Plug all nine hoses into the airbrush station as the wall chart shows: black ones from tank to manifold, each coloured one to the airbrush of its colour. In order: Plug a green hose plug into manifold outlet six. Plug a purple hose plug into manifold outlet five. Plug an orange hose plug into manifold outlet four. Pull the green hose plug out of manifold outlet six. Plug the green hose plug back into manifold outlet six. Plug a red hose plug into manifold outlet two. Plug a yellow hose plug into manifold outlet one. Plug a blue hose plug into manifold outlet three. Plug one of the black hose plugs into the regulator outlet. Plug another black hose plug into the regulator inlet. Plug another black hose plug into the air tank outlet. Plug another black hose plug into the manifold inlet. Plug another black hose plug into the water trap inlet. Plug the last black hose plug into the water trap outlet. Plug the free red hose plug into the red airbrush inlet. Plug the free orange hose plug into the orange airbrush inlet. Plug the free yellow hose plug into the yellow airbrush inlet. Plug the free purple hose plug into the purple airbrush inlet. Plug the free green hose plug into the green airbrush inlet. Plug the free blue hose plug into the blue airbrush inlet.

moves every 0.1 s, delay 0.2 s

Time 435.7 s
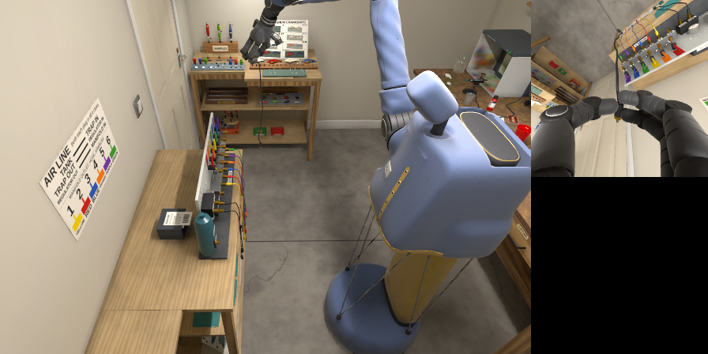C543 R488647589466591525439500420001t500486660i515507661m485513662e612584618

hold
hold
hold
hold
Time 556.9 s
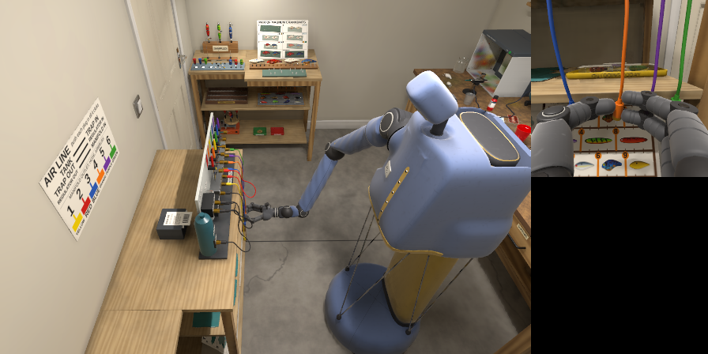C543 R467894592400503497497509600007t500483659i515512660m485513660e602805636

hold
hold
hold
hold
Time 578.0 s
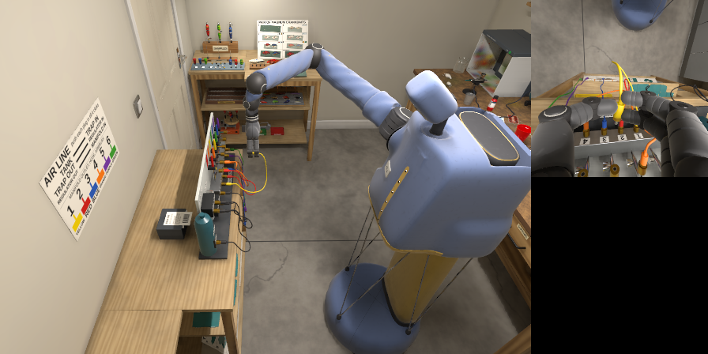C543 R485757569502599485505485401004t500486658i515511659m485513660e561674659

R466500499509497499500e472460456
R467500500e480469465
R475500501e488477475
R486499500e495488487
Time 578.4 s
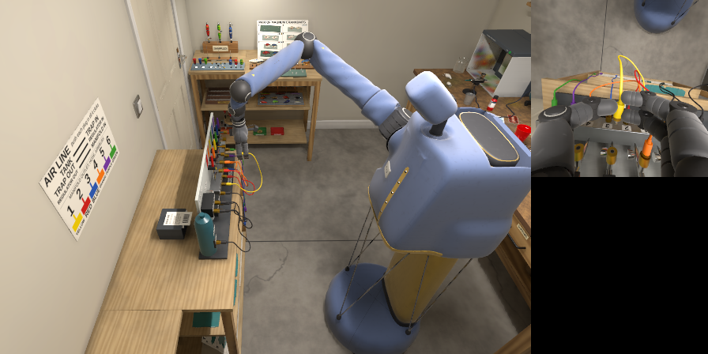C543 R473758569505600500511500401004t500486658i515511659m485513660e548654640

Re498496495
hold
hold
R501499499500500501500
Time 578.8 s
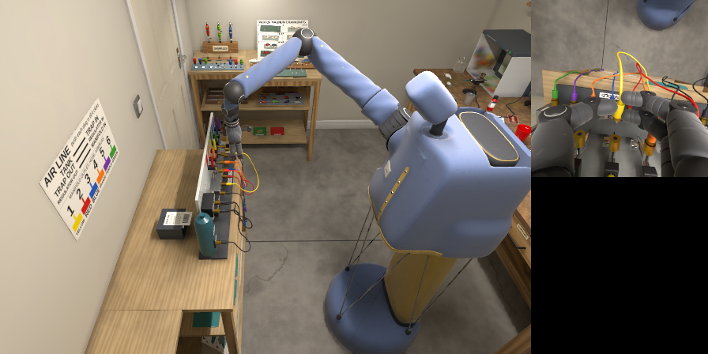C543 R466758569505600501511500401004t500486658i515511659m485513660e545647632

hold
R501498499
hold
hold
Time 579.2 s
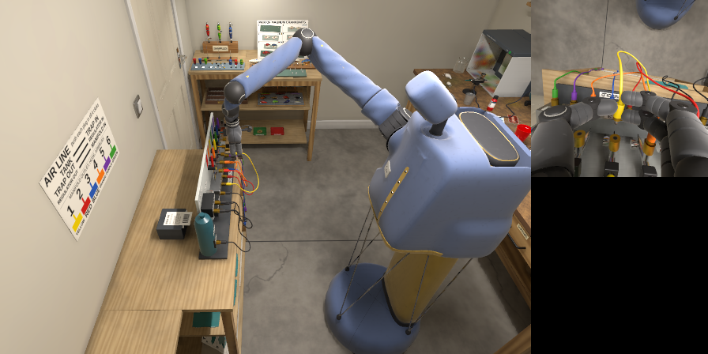C543 R466758569504600501511500401004t500486658i515511659m485513660e546647633

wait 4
R496498498500498500500
R490498498500496500500
R488499498500496500500
R489499499
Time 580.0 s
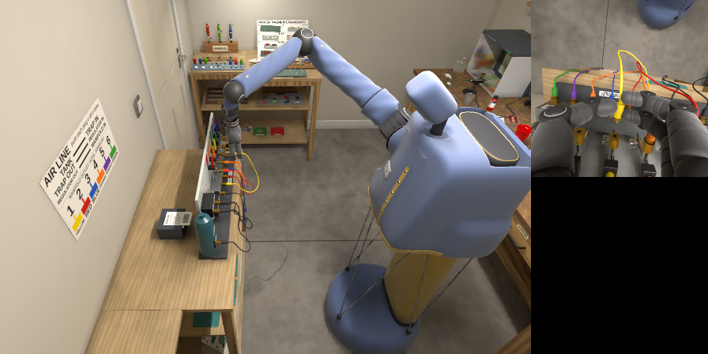C543 R465758568504600501513500401004t500486658i515511659m485513660e545647632

R491499499
R494498499
R496498499497500500500
R497498500493500500500
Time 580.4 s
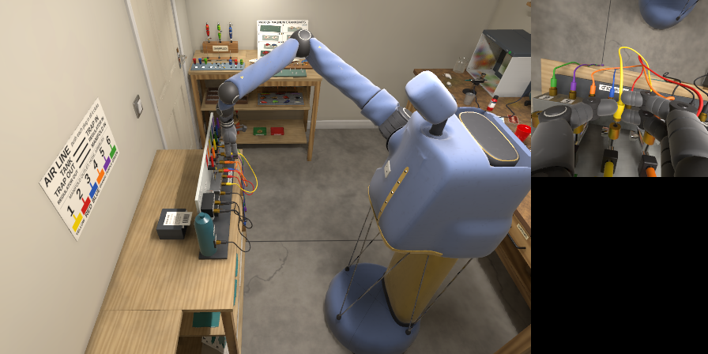C543 R460758568505600501516500401004t500486658i515511659m485513660e543647629

R499499500491500501500
R500498500491500501500
R500498500494500500500
R500499499497500500500
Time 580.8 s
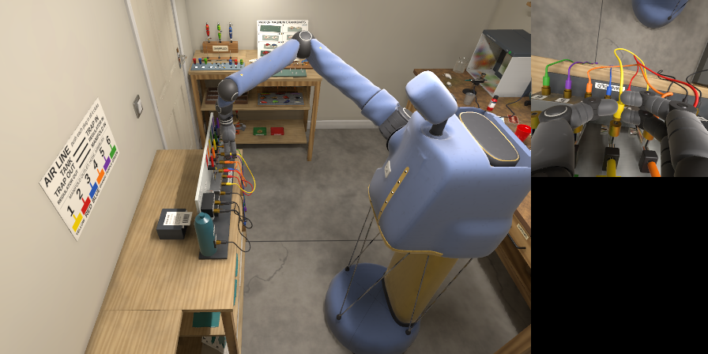C543 R459758568505600492516491402003t500486658i515510659m485513660e544650633

hold
hold
R500498499
hold
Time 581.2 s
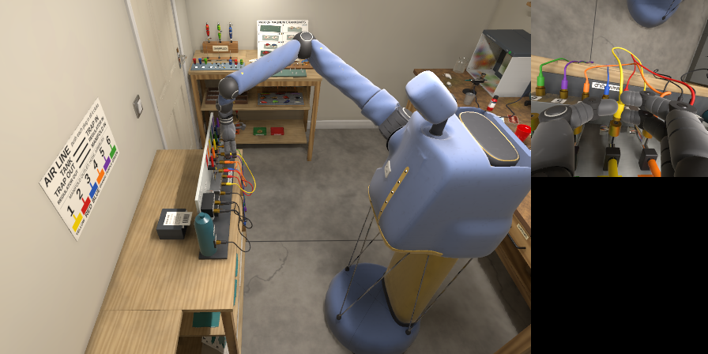C543 R459758568505599488516487402003t500486658i515510659m485513660e546652636

R500497499502500496500
R499496499503499492500e481492474
R497497498
R495498498501500498500
